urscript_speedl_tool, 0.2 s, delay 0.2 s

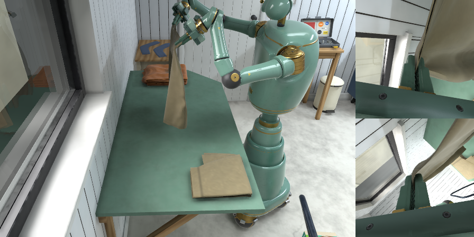R -17 478 1711, -39 46 -80, 54 82 21, 4. L 1 478 1369, -79 61 2, 61 79 3, 3. Base. Camera 1039, 0 55 83, 100 0 0

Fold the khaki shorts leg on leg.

speedl(in_tool([0.000, 0.000, 0.000, 0.00, 0.00, 0.00]), a=5) # right
rq_move(241) # right
speedl(in_tool([0.000, 0.000, 0.000, 0.00, 0.00, 0.00]), a=5) # left
rq_move(255) # left
set_base([0.098, -0.004, 0.01])
